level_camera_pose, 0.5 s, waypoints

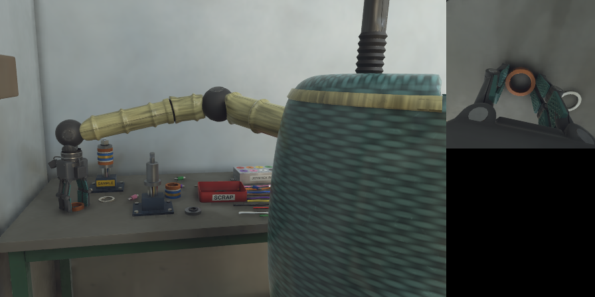R -476 412 1075, 0 100 0, 53 0 85, 54. Base. Camera 433, 1 20 98, 100 -3 0
R381603519500600500553500585054 B500500500

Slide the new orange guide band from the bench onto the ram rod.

R381600519500600500553500585049
